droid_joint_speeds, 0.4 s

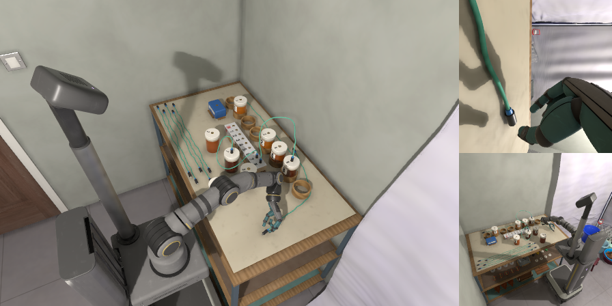R joints -14 75 -2 49 143 -100 -93, 483 -13 48, -68 -17 -72, 18 -98 6, 14, tips 12 20 104, 13 58 105, 6 36 61. Torso joints 566. Base. Camera 59 -500 1187, 30 61 -73, 90 -43 0

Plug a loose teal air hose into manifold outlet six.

[-0.04, -0.13, 0.00, 0.22, -0.08, 0.13, -0.01, 0.82, 0.000, 0.000, 0.000, 0.000, 0.000, 0.000, 0.000, 0.000, 0.000, 0.000, 0.000, 0.000, 0.000]
